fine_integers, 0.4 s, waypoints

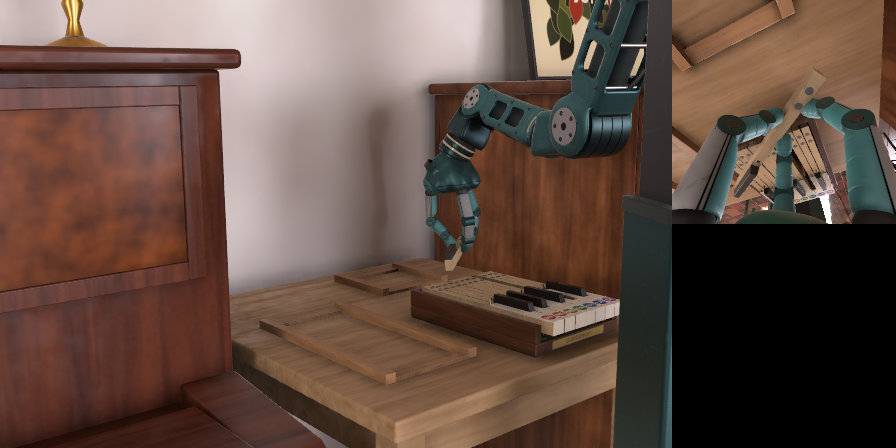R 474 164 99, -4 -10 -99, -34 -93 11, 27, tips 0 -9 153, 24 14 153, -24 14 153. Base. Camera -845 481 371, 98 -7 -17, -8 -100 -2
47395,16391,9898,29903,-5335,-309,2721,0,-920,15280,2445,1412,15296,-2449,1414,15283,0,0,0

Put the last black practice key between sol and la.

38232,12953,9949,30535,6135,269,1241,0,420,14547,1870,1026,15086,-1767,1024,15067,24,-2,-4
